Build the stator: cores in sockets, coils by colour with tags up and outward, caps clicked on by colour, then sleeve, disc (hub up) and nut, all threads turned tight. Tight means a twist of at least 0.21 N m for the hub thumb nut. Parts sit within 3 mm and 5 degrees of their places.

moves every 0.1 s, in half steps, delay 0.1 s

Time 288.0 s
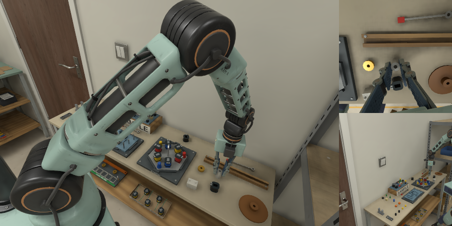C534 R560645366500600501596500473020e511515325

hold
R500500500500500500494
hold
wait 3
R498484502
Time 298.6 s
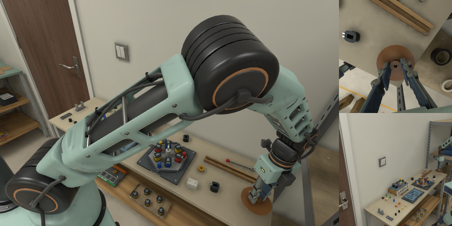C534 R583634335501600501596499526027e515516303

R409446565500474502500
R398474573500470502500
R393494577500468502500
R391498578500468502500
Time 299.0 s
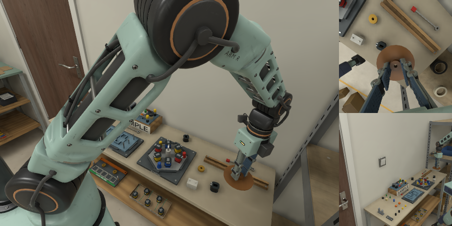C534 R567621346501600501591498541027e502504307

R393500577500470502500
R393500577500470502500
R393500577500468502500
R393500577502468500500
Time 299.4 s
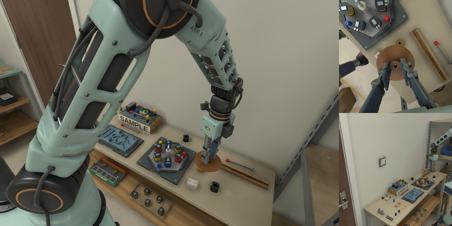C534 R544621363501600500579499562027e492498313

R393500577502468500500
R396500573500470502500
R411506563500474502500
R431514549500478502500e505506525
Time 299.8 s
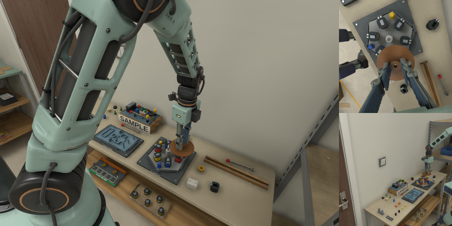C534 R520621379502600501561499579027e486496320

R458522529502488502500e514510518
R482524512502496500500e515510512
R496516503e509506505
Re502502502
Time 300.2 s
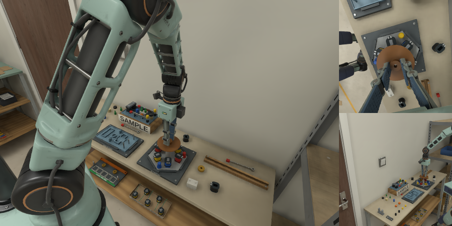C534 R507624388501600500551499586027e488497325

hold
hold
R500500500
R500504500
R500508500
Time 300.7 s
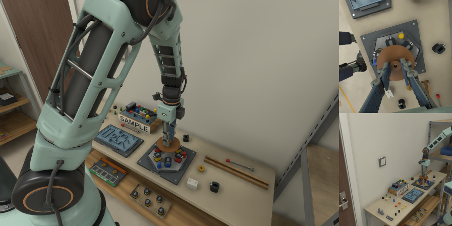C534 R507626389501600501551499586027e488498325

R502512500
R500512500
R500512500
R500510500498500500500
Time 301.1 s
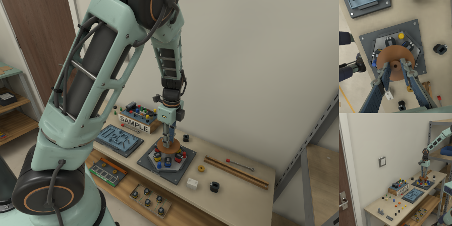C534 R507628389501600501551499586027e489498326

R500510500
R500510500
R500510500
R500510500
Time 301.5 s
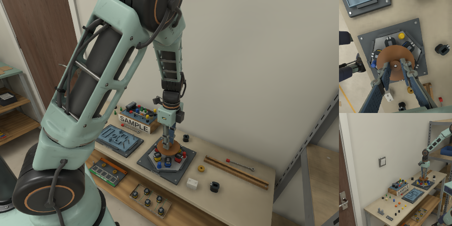C534 R507630389501600500551499586027e490500327

R500512500
R500512500
R500510500
R500510500
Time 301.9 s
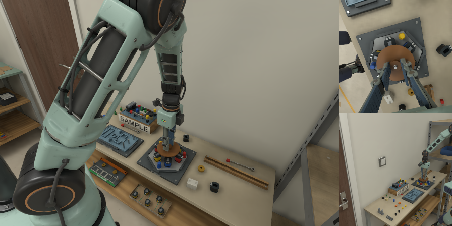C534 R507633389501600500551499586027e492501329

R500510500
R500508500
R500504500
R500502500500500500510
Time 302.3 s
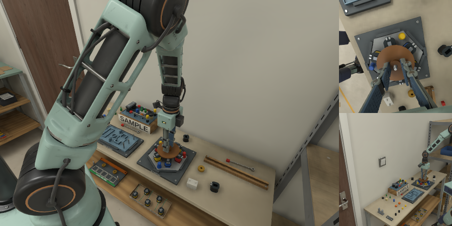C534 R507635389501600500551499586027e493502330

R500502500500500500509
hold
hold
hold
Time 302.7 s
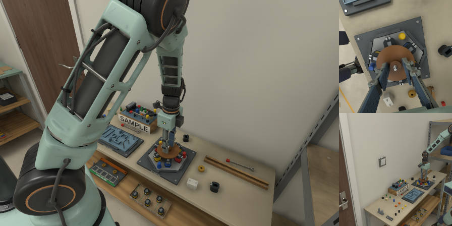C534 R507635389501600500551499586036e493502330

hold
R500482500
R500464500
R500448498
R506446497500498500500
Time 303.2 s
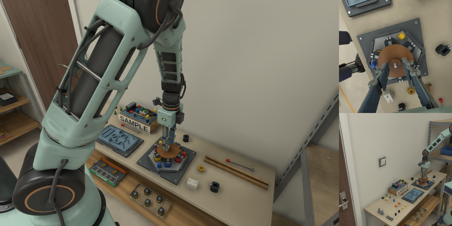C534 R507631389501600500551499586036e491500328

R526464489500488502500
R553488481500478502506
R585506467500466502500
R609518456500456500500
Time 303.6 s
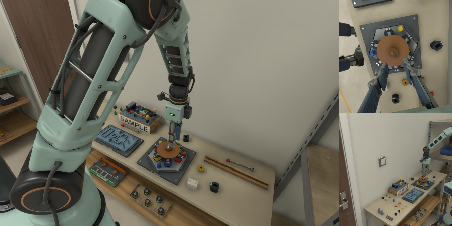C534 R515624386501600500540500592041e490498322

R615540453502452500500
R606560458500454500500
R579572468500466498500
R549572480500480498500
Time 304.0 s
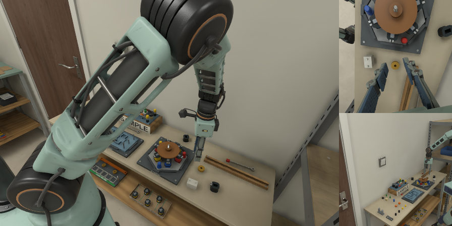C534 R539633376500600500508500600042e505507316

R521556491500490498500
R506536499
R500516502
R498504500
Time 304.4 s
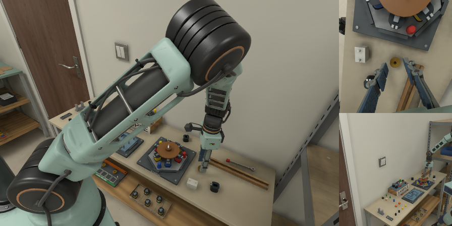C534 R544644374500600501501499600042e513515316

hold
R500500500
hold
R502510500
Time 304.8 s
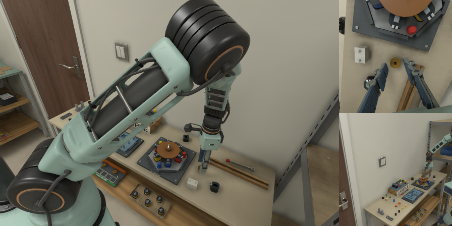C534 R543644374500600501501499600042e513515317

R502518498
R502522498
R500520498
R500514500
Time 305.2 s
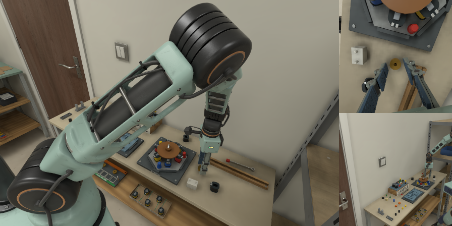C534 R544648374500600501501499600042e514516318

hold
hold
R500498500500500500478
hold
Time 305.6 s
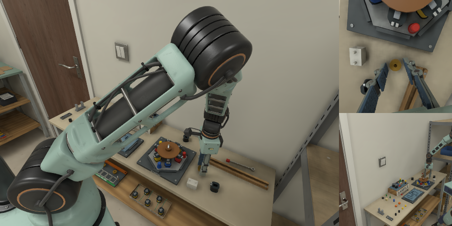C534 R544649374500600501501499600042e515517318

hold
hold
hold
hold
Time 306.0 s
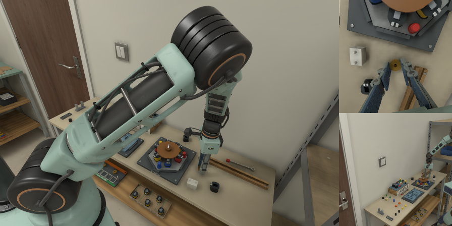C534 R544649374500600501501499600027e515517318

hold
R500500500500500500490
hold
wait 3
R500484500
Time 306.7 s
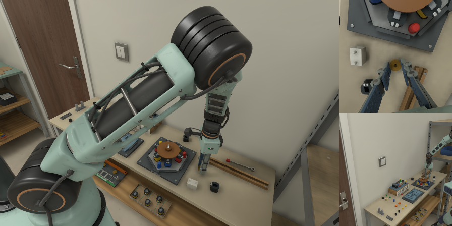C534 R544649374500600501501499600027e515517318

R498460502500498500500
R485426506500490500500
R466400514500478500500
R436398526500460500500
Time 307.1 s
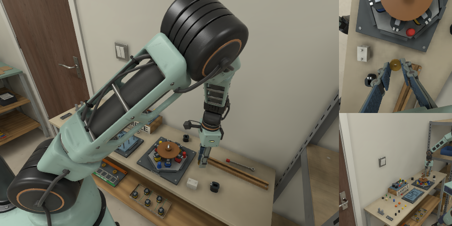C534 R542638375501600501496499600027e511513316

R411418535500444502500
R396448543498434502500
R394478542498432502500
R404498540500438502500
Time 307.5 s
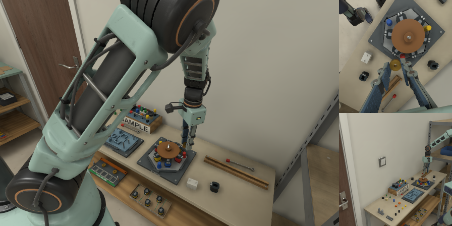C534 R522622383501600501455500589027e499502314

R421508532502448502500
R451518520502468502500
R479524509500486500500
R494516503
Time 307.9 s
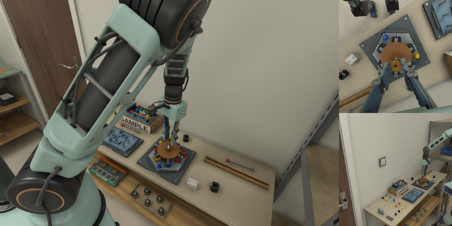C534 R508625388501600501429500570027e498502318

hold
hold
hold
hold
hold
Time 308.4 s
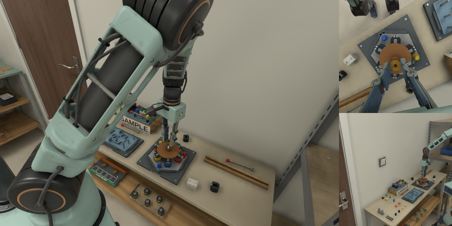C534 R507626389501600501429500570027e499503319

R502502500
R502504498
R500508498
R500508500
R500508500
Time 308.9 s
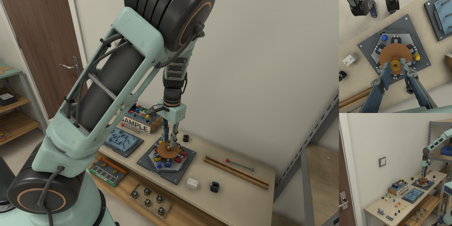C534 R508627388501600501429500570027e500503319

R500508500
R500510500
R500510500
R500508500
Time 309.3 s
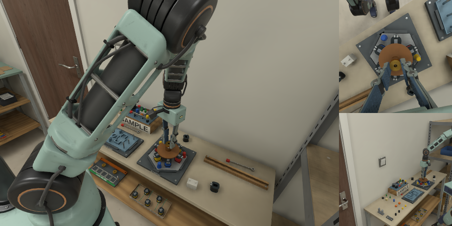C534 R508629389501600501429500570027e501504320

R500508500
R500508500
R500500500
hold
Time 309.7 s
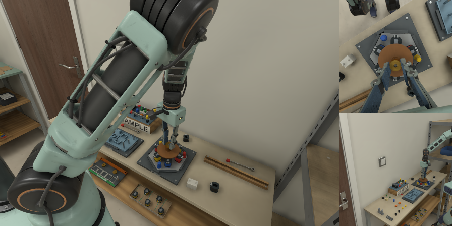C534 R508630389501600501429500570027e501505321

hold
hold
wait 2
R500500500500548500500
R500500500500598500500
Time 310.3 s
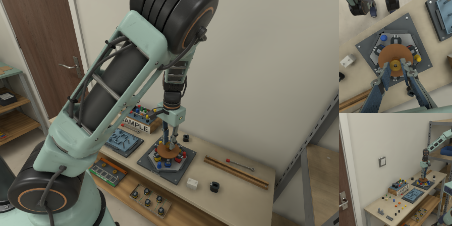C534 R508630389501600501432500573027e501505320

R500500500500616500500
R500500500500616500500
R500500500500616500500
R500500500500610500500
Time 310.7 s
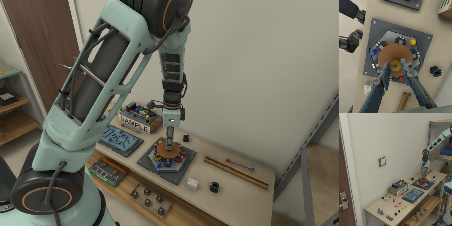C534 R508630389500600501511499599027e494501325

R500500500500584500500
R500500500500554498500
R500500500500542498500
R500500500500540500500
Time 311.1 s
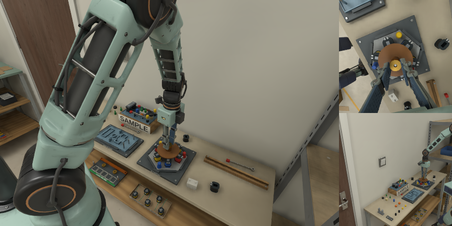C534 R507630389501600500563499578027e488499328

R502500500500538500500
R502500500502544500500
R502500500502570500500
R502500500500600500500
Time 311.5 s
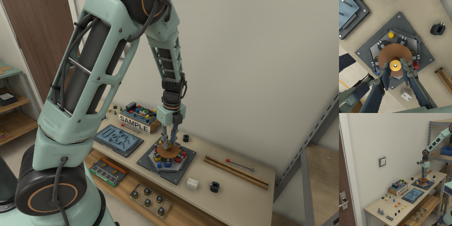C534 R507630388500600501582499558027e486498330

R502500500500612498500
R502500500500616498500
R502500500500616500500
R502500500500610500500
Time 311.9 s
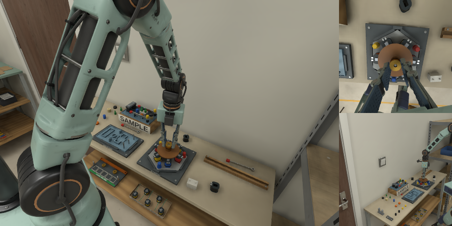C534 R507630389501600501596500471027e481497333

R502500500500584498500
R502500500500554498500
R502500500500542500500
R504500501500538500500
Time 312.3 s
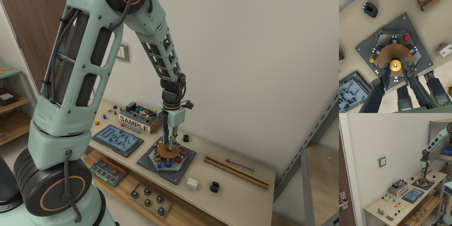C534 R507630389501600501565500424027e477496336

R504500499500538500500
R504500499500544500500
R502500498500572498500
R502500498500600498500
